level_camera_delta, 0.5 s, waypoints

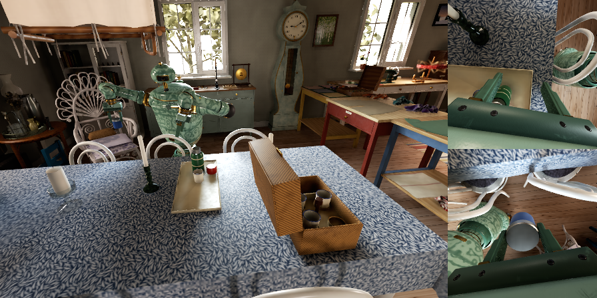R -766 447 1411, -1 100 0, -97 -1 -22, 56. L -270 438 1126, -32 95 2, 7 0 100, 76. Base. Camera 683, -1 44 90, 100 3 0

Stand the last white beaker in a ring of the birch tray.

R500500500500500500492 L632524441498515496500 B500500500
